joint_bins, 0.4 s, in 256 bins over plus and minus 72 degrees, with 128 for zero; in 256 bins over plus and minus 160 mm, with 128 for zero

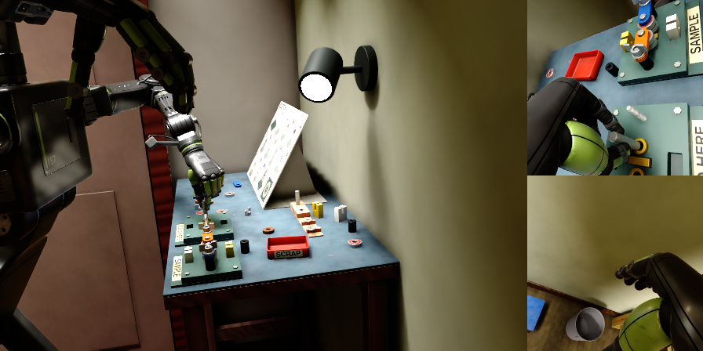R joints 130 75 -88 82 -90 95 -173, 442 -488 417, -1 0 -100, 100 0 -1, 96, tips 15 -12 123, 21 106 124, 4 106 125, -13 107 122, -28 104 102. L joints 99 71 -118 135 62 -40 27, 359 182 82, -1 0 -100, -69 72 0, 1, tips 15 -34 124, 16 -57 125, 7 -45 66, -10 -42 58, -22 -41 52. Torso joints 443. Base. Camera 613 -960 459, -8 96 -26, 99 6 -8

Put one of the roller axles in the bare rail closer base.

128 128 128 128 128 128 128 255 128 128 128 128 128 128 128 128 128 128 128 128 128 128 128 125 127 128 127 124 130 130 0 128 128 128 128 128 128 128 128 128 128 128 128 128 128 128 128 128 128 128
